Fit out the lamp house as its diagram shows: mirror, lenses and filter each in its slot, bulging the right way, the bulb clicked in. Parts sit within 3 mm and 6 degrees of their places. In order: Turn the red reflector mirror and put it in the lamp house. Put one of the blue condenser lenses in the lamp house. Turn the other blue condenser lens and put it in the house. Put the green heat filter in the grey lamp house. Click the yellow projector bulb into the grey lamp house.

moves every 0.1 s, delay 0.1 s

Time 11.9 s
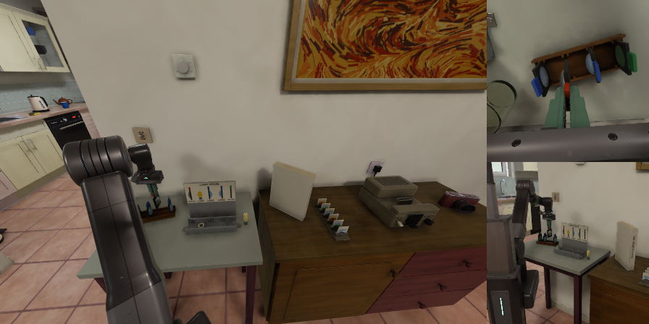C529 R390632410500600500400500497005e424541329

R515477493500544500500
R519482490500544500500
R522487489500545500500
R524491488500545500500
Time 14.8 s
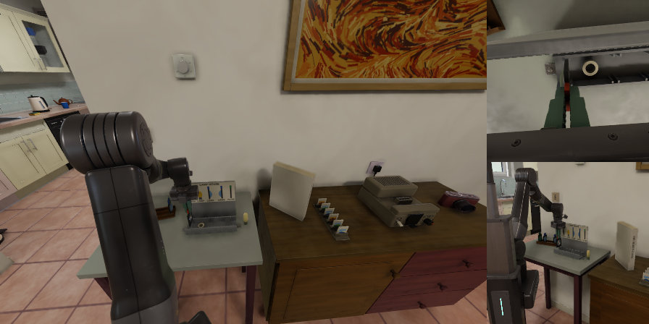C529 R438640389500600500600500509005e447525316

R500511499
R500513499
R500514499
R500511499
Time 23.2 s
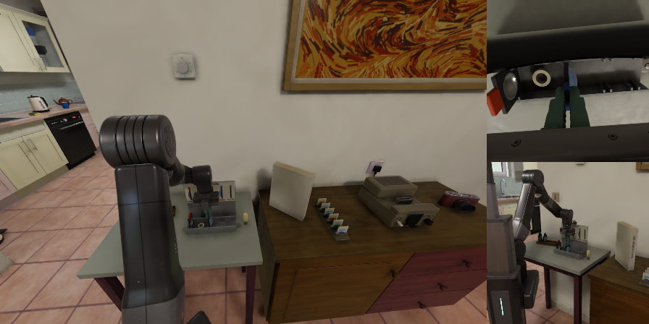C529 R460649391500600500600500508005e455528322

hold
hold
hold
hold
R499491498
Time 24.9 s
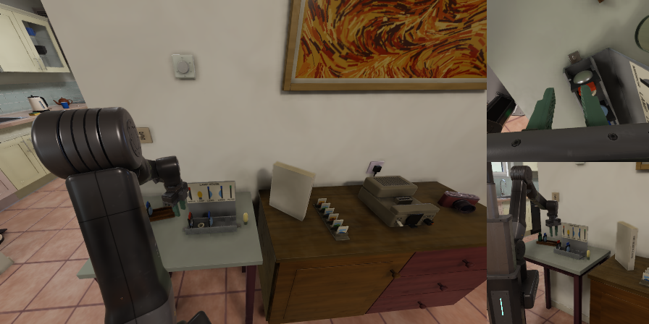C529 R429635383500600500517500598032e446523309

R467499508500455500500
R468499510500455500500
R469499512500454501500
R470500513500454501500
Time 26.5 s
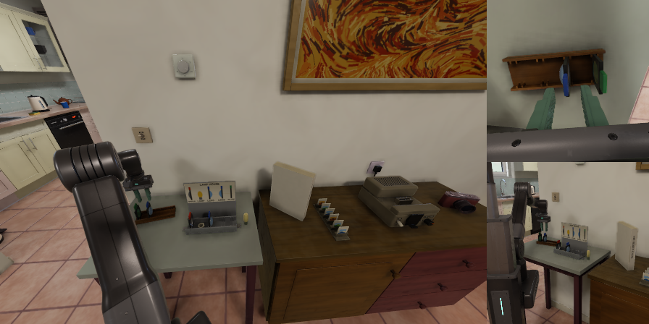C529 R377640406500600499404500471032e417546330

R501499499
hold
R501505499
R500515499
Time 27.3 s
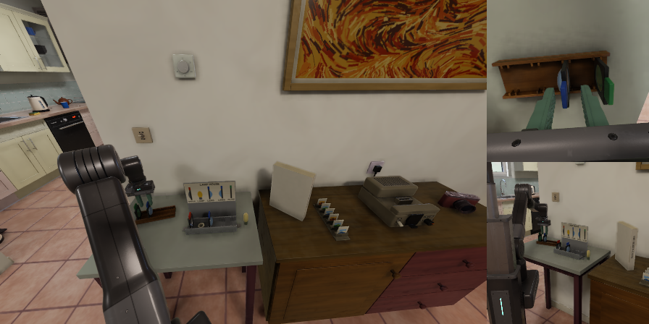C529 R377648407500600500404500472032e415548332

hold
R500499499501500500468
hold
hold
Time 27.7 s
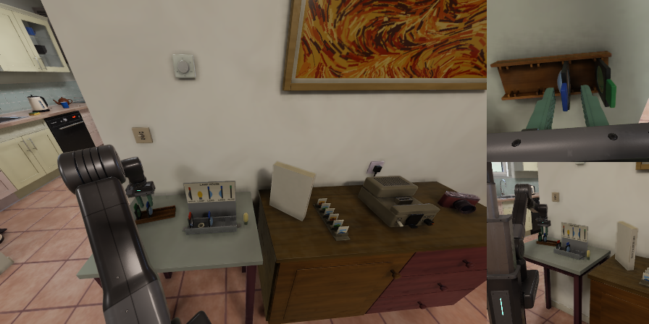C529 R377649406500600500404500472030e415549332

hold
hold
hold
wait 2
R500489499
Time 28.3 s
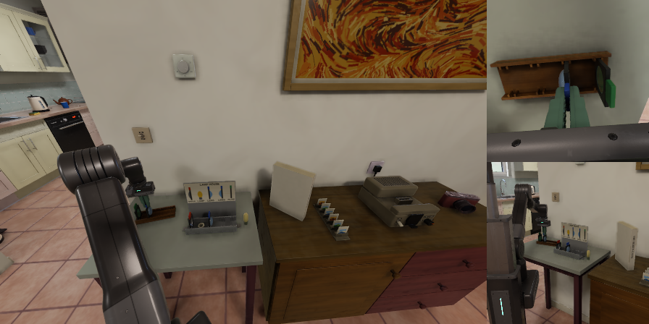C529 R377649406500600500404500472005e415549332

R500477499
R501462499500501500500
R502453499500505500500
R508447498500518500500
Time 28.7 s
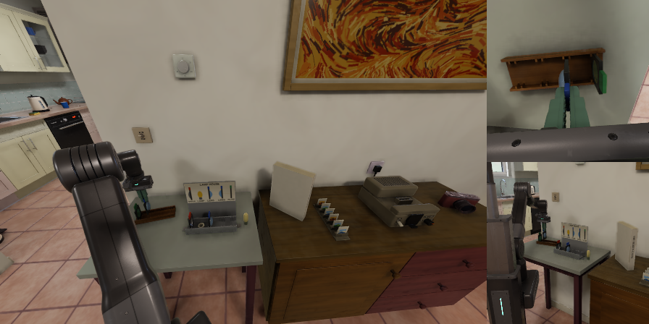C529 R377637406500600500404500473005e416546330

R517449496499531500500
R528460495499540500500
R537474494500544500500
R543487493500545500500
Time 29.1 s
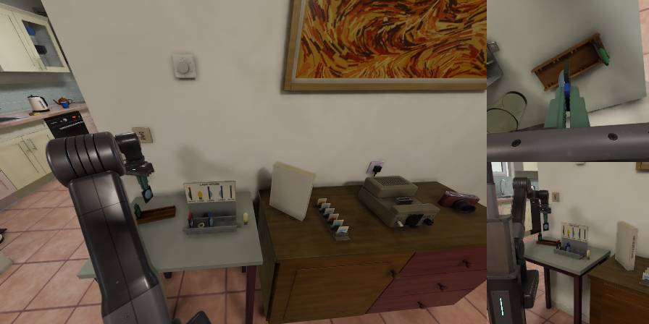C529 R386618405499600500402500521005e423538324

R545494492500545499500
R546498492500545499500
R546499492500546500500
R546499491500546500500
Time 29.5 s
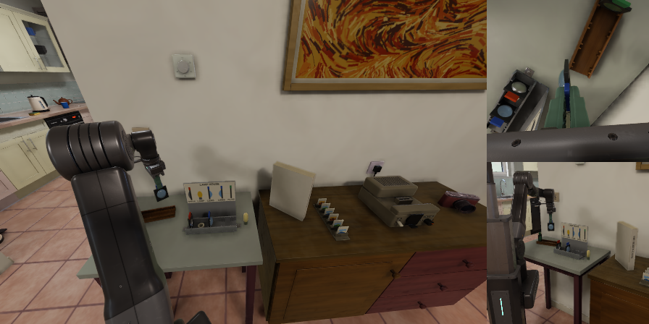C529 R405616403500600500437500578005e434531319

R546499491500545500500
R546499492500545499500
R546499492500546499500
R545500492500546500500
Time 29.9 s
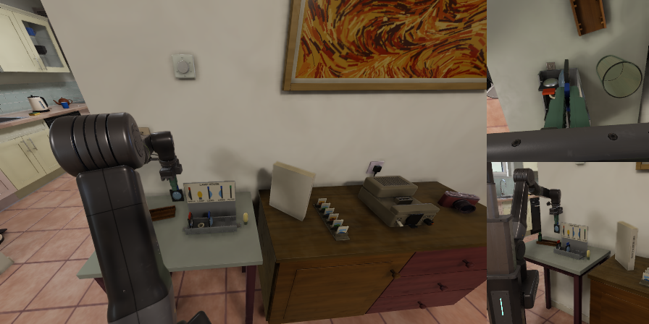C529 R427616399500600500509500600005e445525314

R546499491500545500500
R546499491500545500500
R546499491500545500500
R545499491500546500500
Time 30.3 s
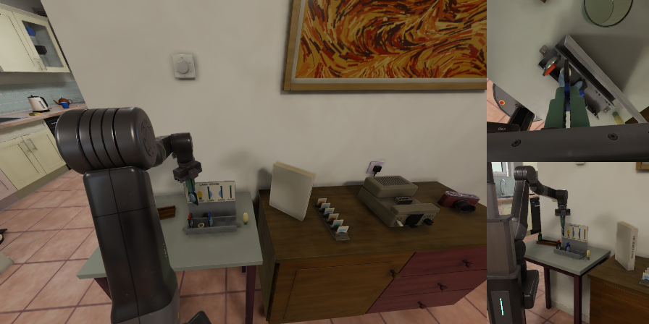C529 R447616396500600500570500572005e453522310

R546500491500545500500
R548507491499542499500
R549516492500536499500
R539532493500523500500
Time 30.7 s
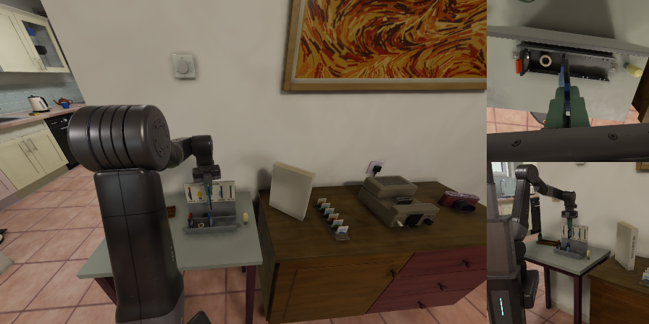C529 R465618394500600500597500523005e458521309

R526543495500510500500
R512542497
R503532498
R499517498
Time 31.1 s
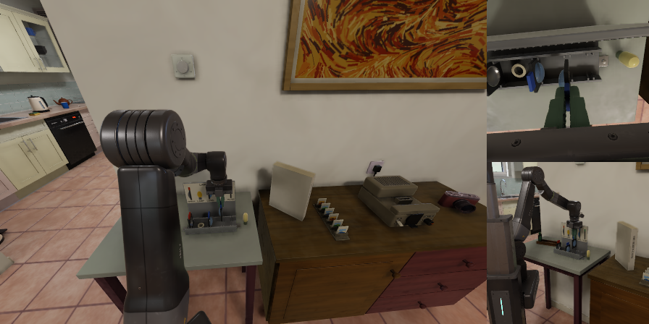C529 R475637392500600500600500509005e461525317

hold
hold
hold
R501501499
R501504500
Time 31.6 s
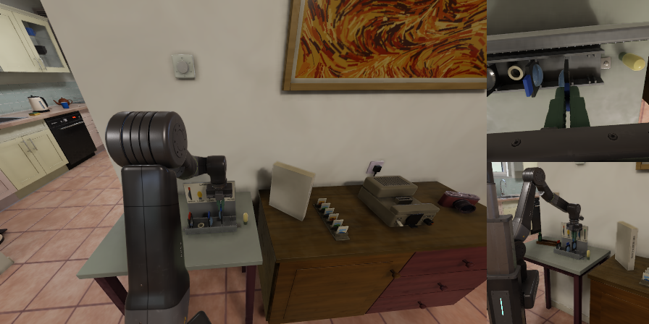C529 R475638392500600500600500509005e462525318

R501507499
R500509499
R500510499
R499511499
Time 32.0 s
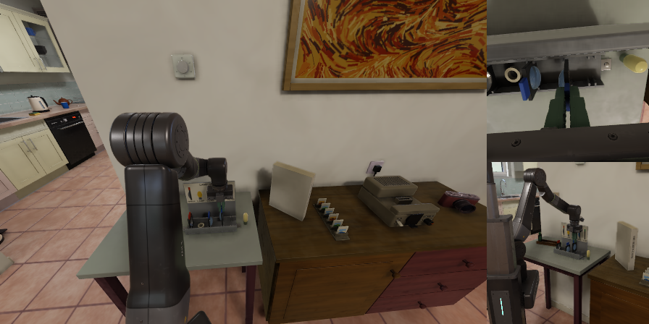C529 R476641392500600500600500509005e462526320

R499513499
R500515499
R500511499
R500506499
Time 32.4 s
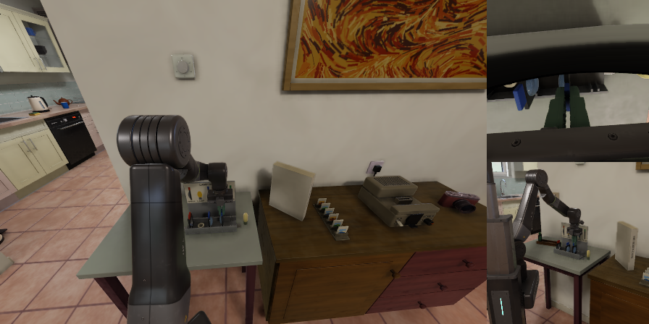C529 R475647392500600500600500509005e461528324

hold
hold
R500500498500500500517
hold
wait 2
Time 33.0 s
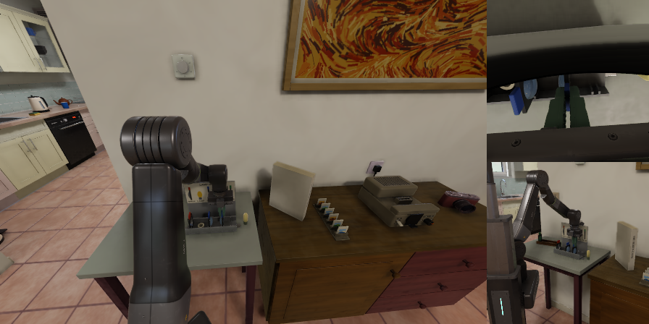C529 R476649393500600500600500509005e461529324

hold
hold
R499491499
R499477499
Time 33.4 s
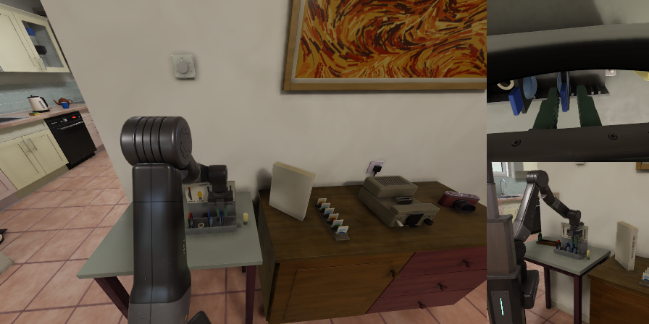C529 R476649392500600500600500509022e461529324

R492463500
R481455501
R466461503500499500510
R451476504500497500500
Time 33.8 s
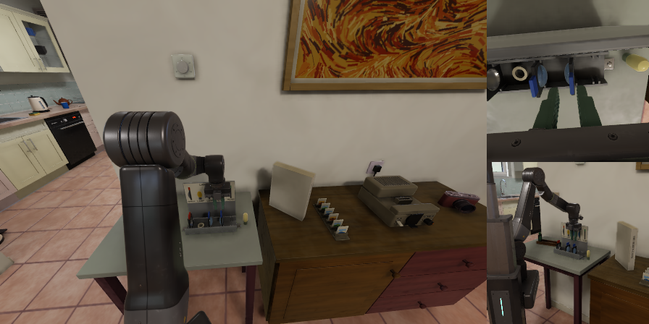C529 R472635393500600500600500509022e460525317

R442490505500496500500
R439497506500496500500
R439500506500497500500
R439500506500497501500
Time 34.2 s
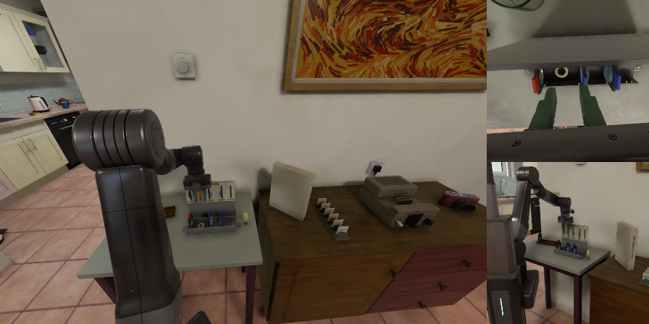C529 R445629395501600500599499515032e449525315

R439499505500496501500
R439499505500496501500
R439500505501496500500
R440500506501496500500
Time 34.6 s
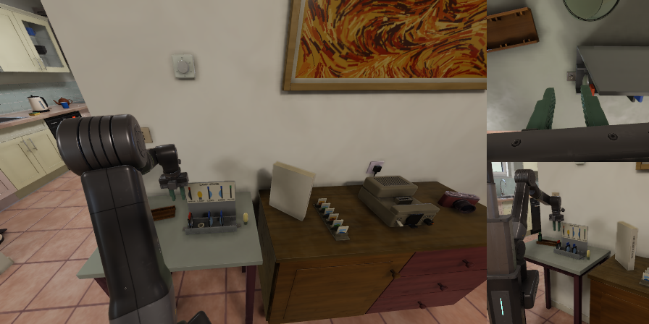C529 R422629398500600500598500519032e441528318

R440499506500496501500
R440499506500496501500
R440499505500497501500
R440499505500497501500
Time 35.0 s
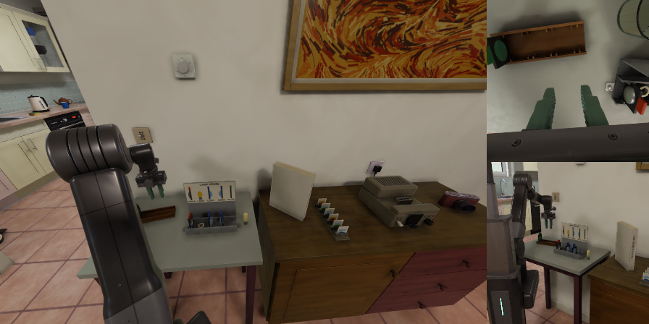C529 R396629400501600500597499525032e429534322

R443504505
R447512505
R461520504
R479526502
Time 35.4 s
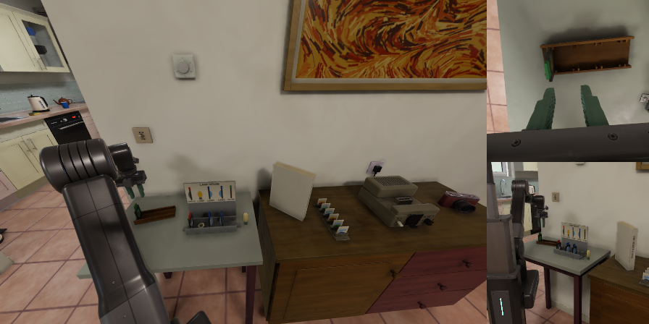C529 R371631402500600500596500528032e415544326

R493521500
R499510499
hold
hold
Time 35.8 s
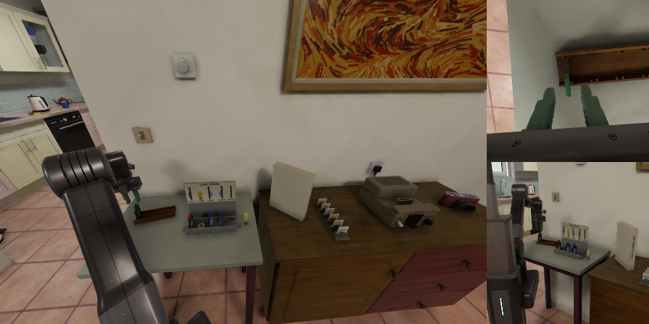C529 R365640403500600500596500528032e410549328

R500510499
R500520499
R500522498
R501516498
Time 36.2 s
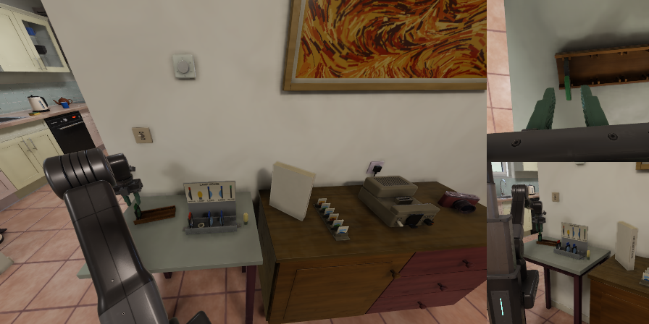C529 R365644403500600500596500528032e410550330

R500508499
hold
hold
R501499499500499500468
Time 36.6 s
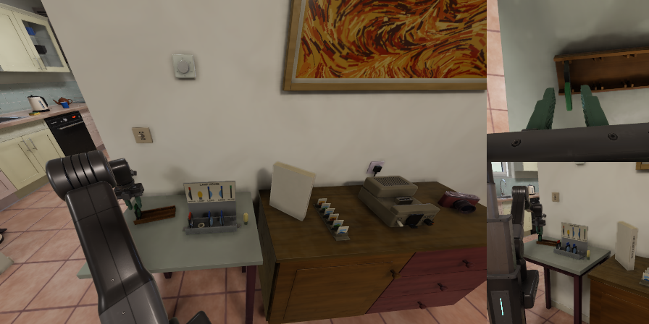C529 R365649403500600500596500528032e409552330

hold
hold
hold
hold
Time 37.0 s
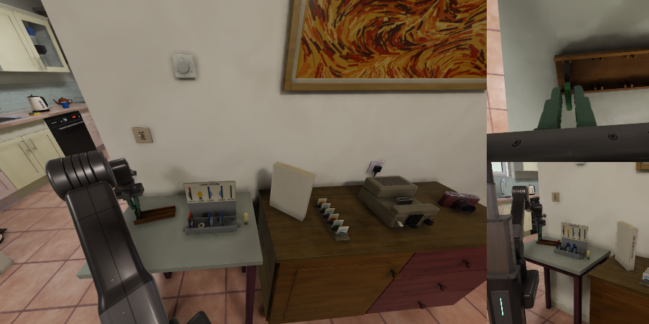C529 R365649403500600500596500529006e409552330

hold
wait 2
R501489499
R501477499
R503462499
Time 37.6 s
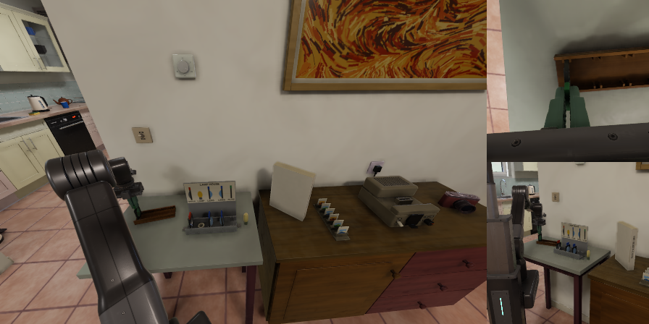C529 R365646403500600500596500529005e409551330

R508453498500501500500
R521450495
R534455492500502500500
R546468489500502500500
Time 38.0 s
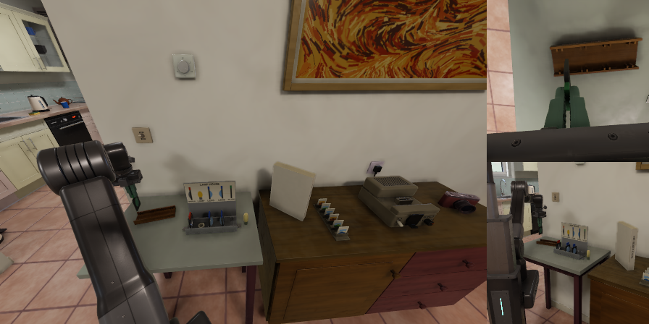C529 R371627402500600500596500528005e415543325

R554481488500503499500
R559492487500503499500
R560497486500503500500
R560499486500503500500
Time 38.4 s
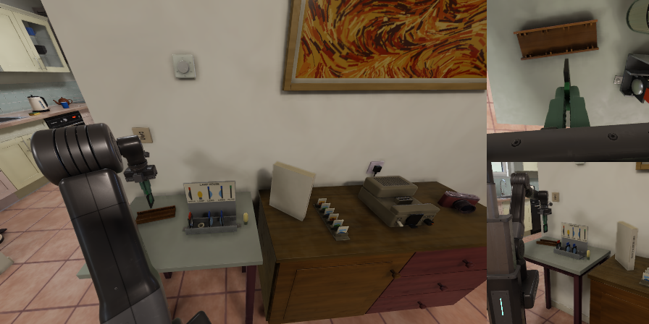C529 R394620397500600500597500523005e429532318

R560499487500504499500
R559500487500504499500
R559499487500503500500
R560499489500503500500
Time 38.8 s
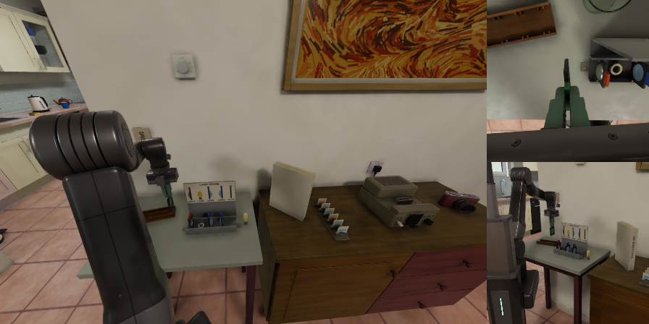C529 R423620391499600500598501518005e445523309

R561499490500503499500
R560499492500503499500
R560499494500503499500
R561499498500503499500
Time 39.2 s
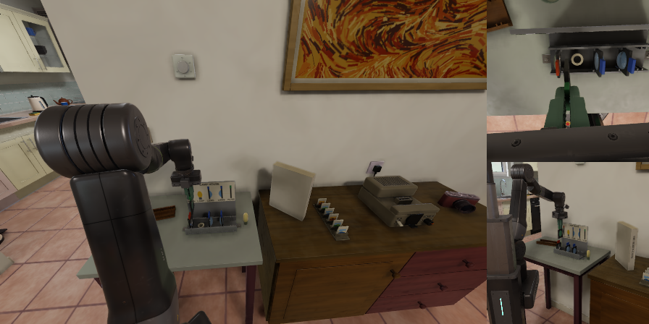C529 R446620389499600500599500514005e452521306

R561500501500503500500
R560503505500503500500
R557508508500502499500
R548523508500501499500
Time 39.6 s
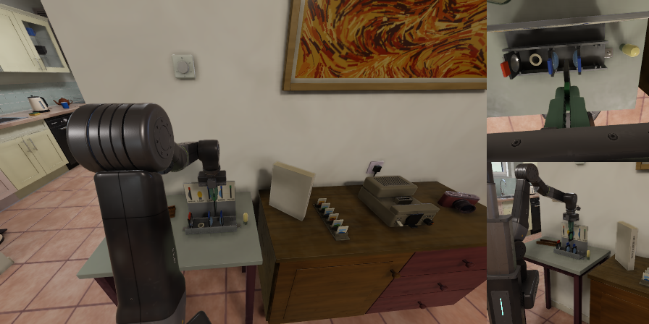C529 R472621390499600500600501509005e460520307

R537537506
R522538503
R509531501
R501517500
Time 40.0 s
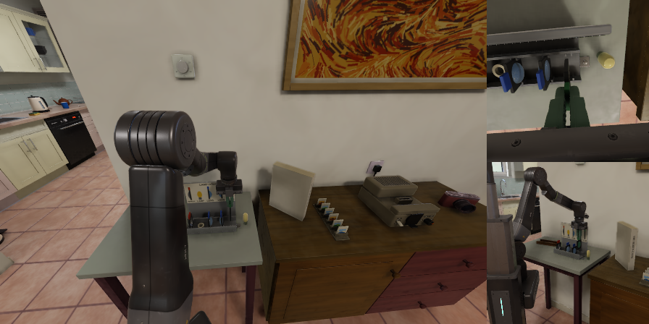C529 R486637393500600500600500509005e466526319

R499505499
hold
hold
hold
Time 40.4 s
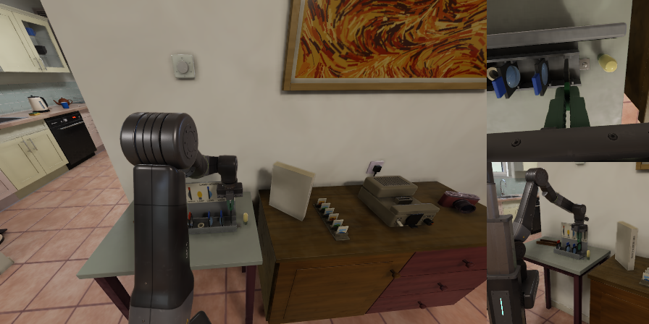C529 R486638393500600500600500509005e466526320

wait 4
R500501500
R501504500
R501508499
R500510499
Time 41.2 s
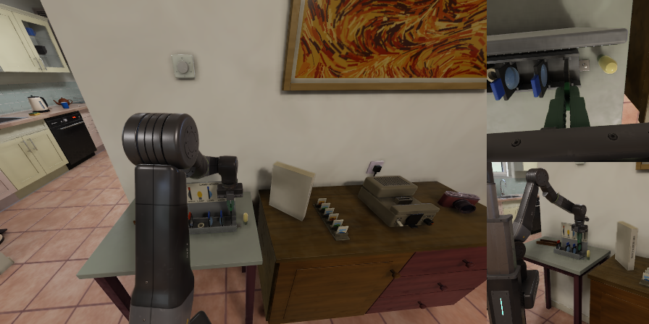C529 R486640393500600500600500509005e466527321

R499511499
R499511499
R500513499
R500515499
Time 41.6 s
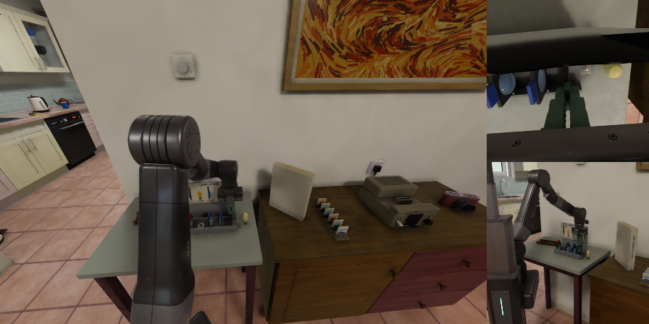C529 R486645393500600500600500509005e466528323

R500511499
R500505499
hold
R499501499
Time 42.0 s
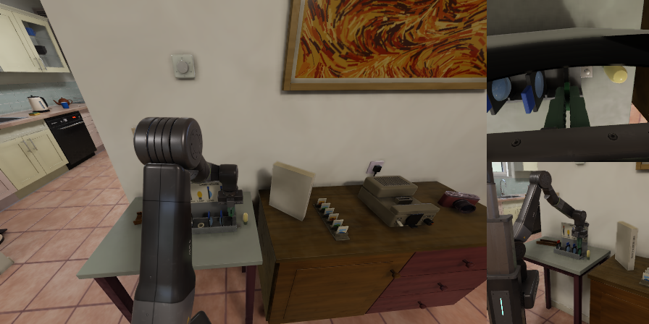C529 R486649393500600500600500509005e466530326

hold
hold
R500501499500500500517
hold
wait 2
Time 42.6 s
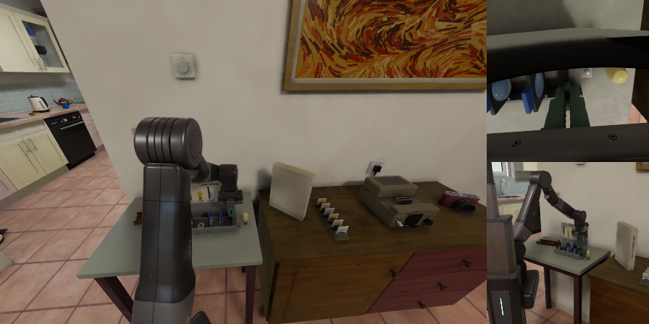C529 R486649393500600500600500509005e466530326

hold
hold
R499492499
R500479499
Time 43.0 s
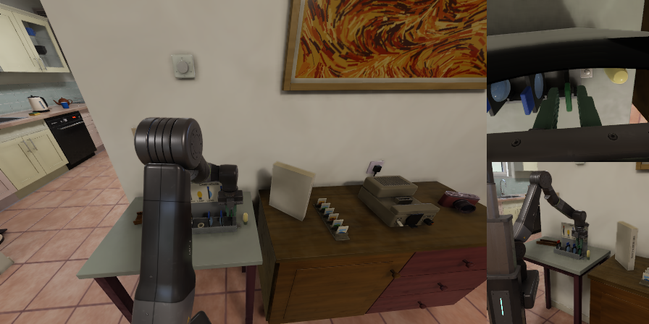C529 R486649393500600500600500509022e466529325

R507472500500500500524
R519475503
R530487506
R537502508
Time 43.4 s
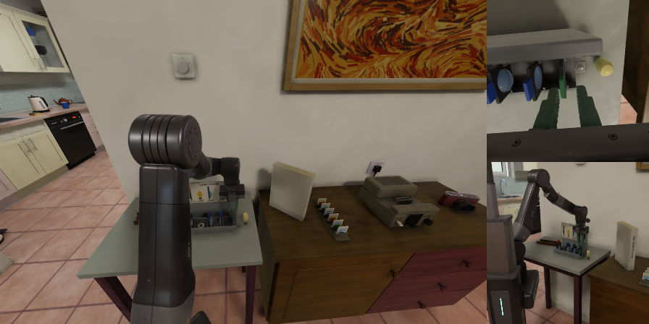C529 R492639395500600500600500509024e469528323

R532514506
R519521503
R506518501
R501509500
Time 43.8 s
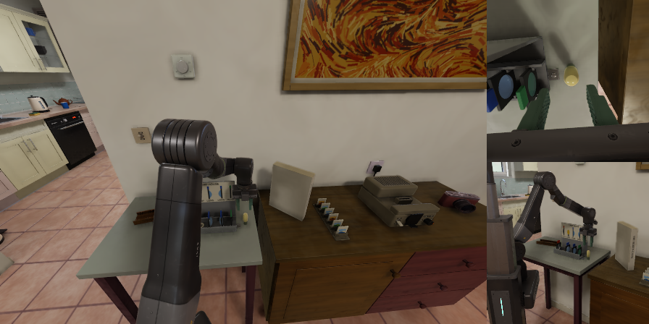C529 R502644397500600499600500509046e473531328

hold
hold
hold
hold
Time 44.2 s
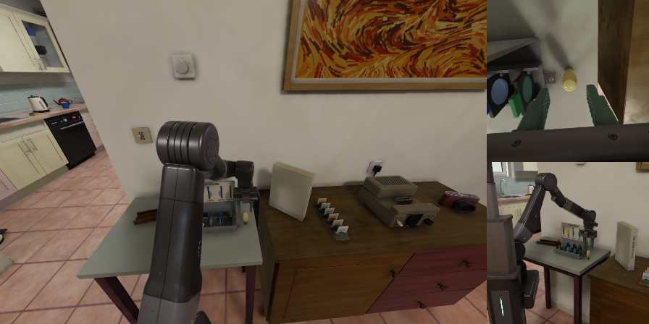C529 R503647397500600500600500509046e474532329

hold
hold
hold
hold
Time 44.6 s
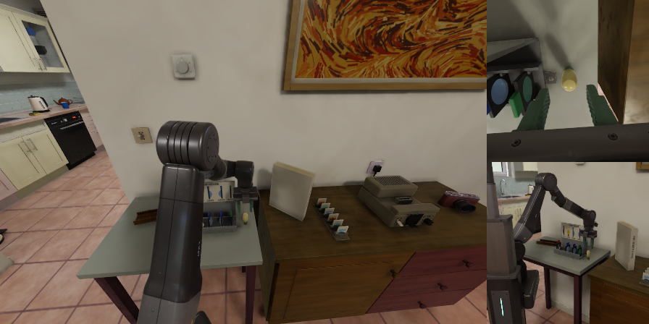C529 R503647397500600500600500509046e474532329

R500509499
R501520499
R501527500
R500527499
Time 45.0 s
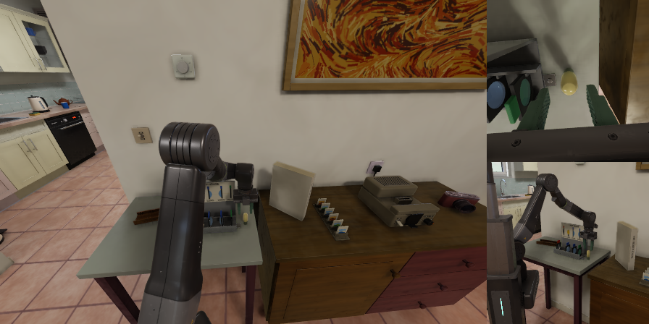C529 R503651397500600500600500509046e475534331

R499522499
R500515499
R500507499
hold
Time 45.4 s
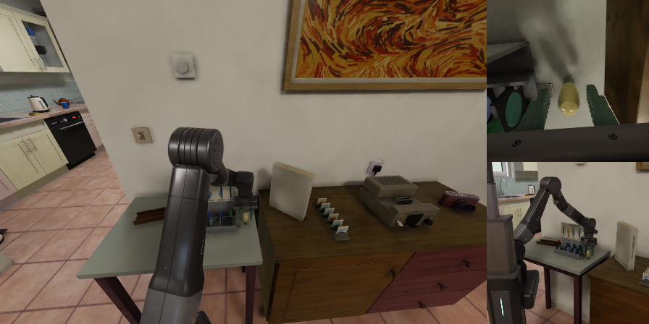C529 R503661397500600500600500509046e475538337

hold
R499499499501500500472
hold
R500499499
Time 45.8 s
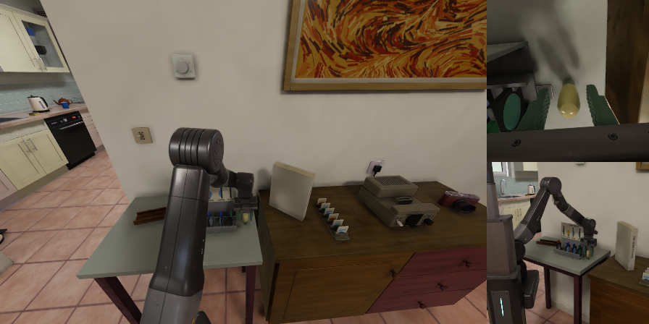C529 R503661397500600500600500509046e475538337

hold
hold
hold
hold
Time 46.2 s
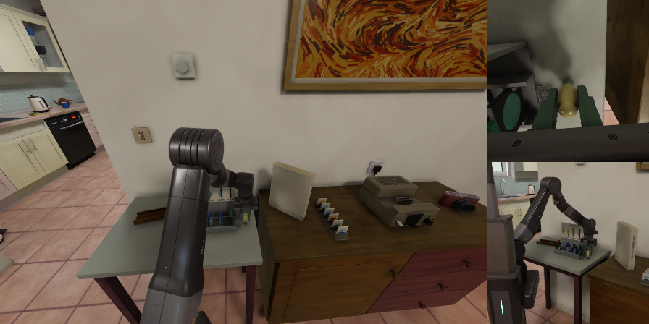C529 R503661397500600500600500509023e476538337

hold
hold
R500499499500500500490
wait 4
R499485499
R499468499
R499452499
R498444499
